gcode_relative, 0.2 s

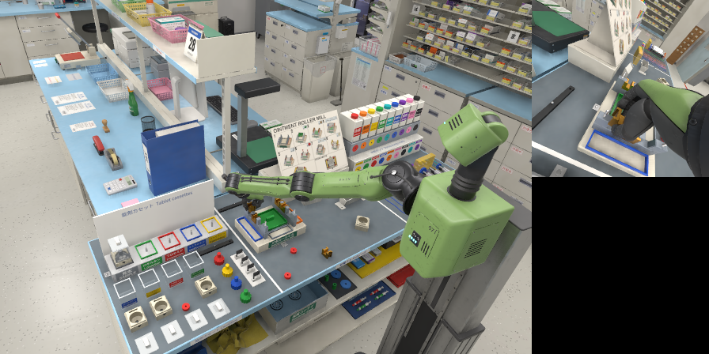R 341 -676 130, 3 -14 -99, -99 -17 -1, 20, tips 16 30 124, 24 64 125, 6 64 125, -10 43 56. Base. Camera 831 496 1209, -35 -73 -58, -92 39 5

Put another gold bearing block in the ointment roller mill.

G91 G1 X-0.4 Y-0.5 Z-3.7 A0.0 B0.0 C0.0 S4.8
